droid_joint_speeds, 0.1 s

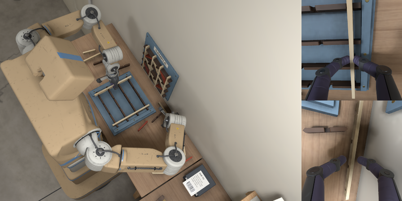R joints 78 39 -102 90 -50 -15 130, 471 -239 899, 29 19 -94, 95 7 31, 21, tips 0 -19 146, 0 19 146. L joints 86 8 -108 103 -70 -10 93, 311 91 914, 1 -5 -100, 2 100 -5, 2, tips 0 10 145, 0 -8 146. Torso joints 601. Base. Camera -25 -498 2444, 28 25 -93, 83 -55 10

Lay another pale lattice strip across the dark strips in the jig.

[-0.05, -0.05, -0.01, -0.09, 0.05, 0.00, -0.05, 0.83, 0.000, 0.000, 0.000, 0.000, 0.000, 0.000, -0.05, -0.01, -0.03, -0.06, 0.04, -0.04, -0.05, 1.00, 0.000, 0.000, 0.000, 0.000, 0.000, 0.000, 0.000, 0.000, 0.000, 0.00]
